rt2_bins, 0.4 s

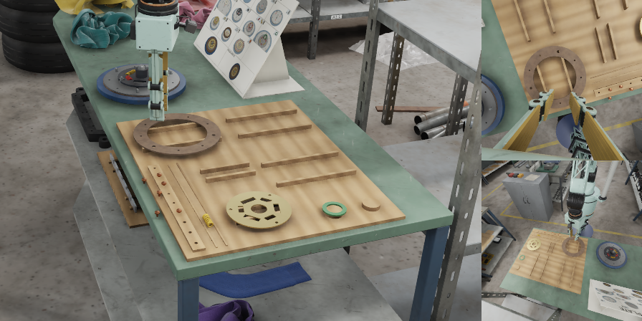R 555 403 109, -1 1 -100, 25 -97 -2, 43. Base. Camera 1235 -1117 919, -26 83 -50, 95 32 4

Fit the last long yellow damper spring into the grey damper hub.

0 174 68 127 128 128 150 193 128 128 128
